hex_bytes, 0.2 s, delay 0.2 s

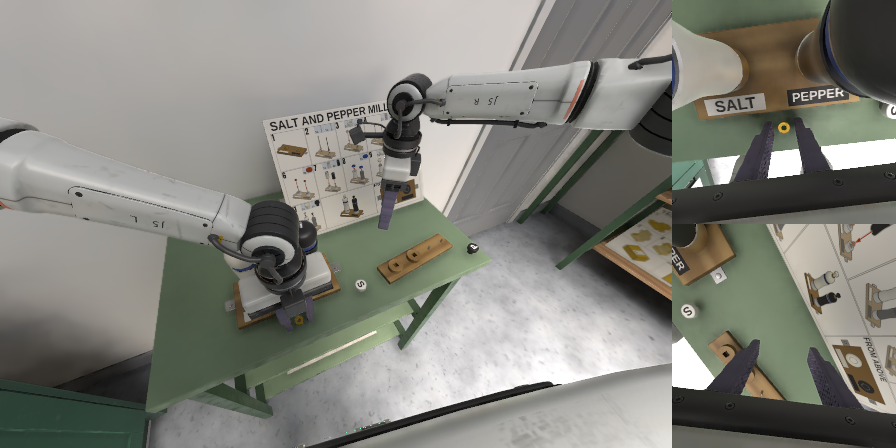R 122 382 404, 0 100 0, 23 0 97, 72. L -75 455 172, 0 100 0, 91 0 41, 32. Base. Camera 468, 0 72 69, 100 0 0

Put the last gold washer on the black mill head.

8008008008008008006F0800800800800800800ECA800800800
